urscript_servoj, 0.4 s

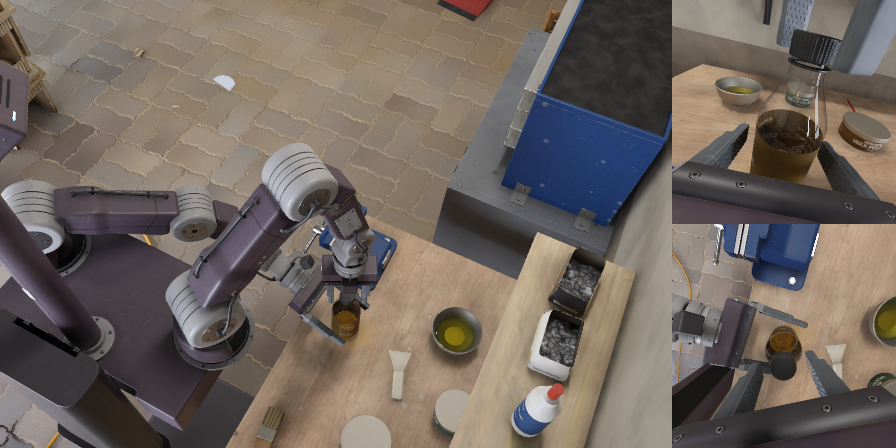R joints 31 35 129 0 16 122, 313 -339 199, 0 0 -100, 46 -89 0, 60. L joints -47 102 55 122 56 21, 311 -355 79, -9 -93 -34, -100 9 0, 97. Torso joints 891. Camera -250 -582 1452, 48 24 -84, 46 -89 1
servoj([0.5343, 0.6092, 2.2474, -0.0008, 0.2863, 2.1267]) # right
rq_move(115) # right
servoj([-0.8258, 1.7732, 0.9629, 2.1361, 0.9727, 0.3597]) # left
rq_move(31) # left
set_torso([0.891])

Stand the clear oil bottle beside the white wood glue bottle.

servoj([0.4294, 0.6477, 2.1774, -0.2857, 0.4014, 2.4101]) # right
servoj([-0.7412, 1.6528, 1.2423, 2.1309, 1.0807, 0.2182]) # left
